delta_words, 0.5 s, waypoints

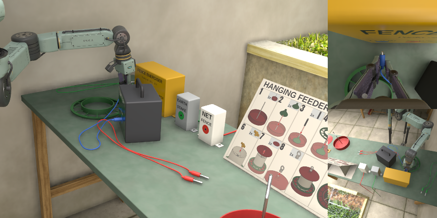R -126 615 1582, 12 99 9, 60 0 -80, 13. Base. Camera 1465, 2 40 92, 100 -5 0

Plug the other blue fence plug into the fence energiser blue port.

R right 6 down 1 away 5 tipaway 0 close 13
